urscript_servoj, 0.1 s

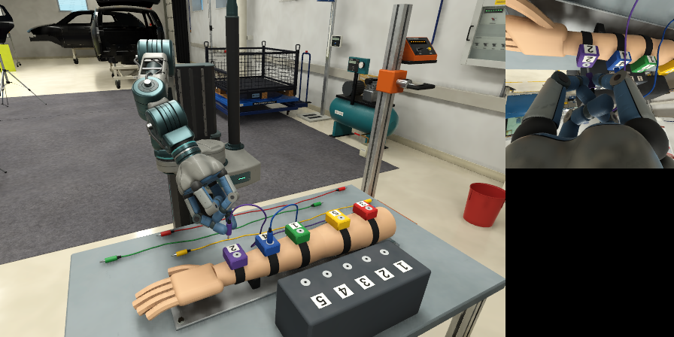R joints 66 -50 13 106 -29 23 -54, 637 -145 172, 62 28 -74, 33 76 56, 0, tips 0 -15 157, 19 0 160, 0 -15 129, 24 0 98. Torso joints 530. Base. Camera 1150 -339 552, -81 40 -42, 44 90 1
servoj([1.1593, -0.8738, 0.2291, 1.8524, -0.4991, 0.4015, -0.9467])
rq_move(255)
set_thumb([0.000, -0.015, 0.157])
set_index([0.019, 0.000, 0.160])
set_middle([0.000, -0.015, 0.129])
set_ring([0.024, 0.000, 0.098])
set_torso([0.530])
set_base([0.000, 0.000, 0.0000])

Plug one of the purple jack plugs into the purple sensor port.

servoj([1.1356, -0.8600, 0.2815, 1.8391, -0.4984, 0.3201, -0.9201])
set_thumb([0.000, 0.002, 0.148])
set_index([0.002, 0.000, 0.151])
set_middle([0.000, -0.018, 0.127])
set_ring([0.023, 0.000, 0.099])
